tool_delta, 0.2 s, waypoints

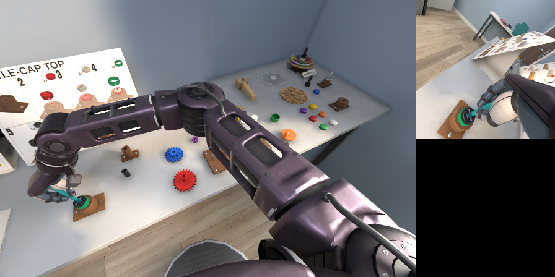R -351 417 147, 0 100 1, -90 0 -43, 2, tips 13 31 104, 19 44 104, 5 46 105, -8 35 51, -18 34 46. Base. Head -16 52. Camera 522, 0 79 62, 100 0 0

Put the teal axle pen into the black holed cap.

R499500502500500500498t500505499i500499500m500498499l500500500
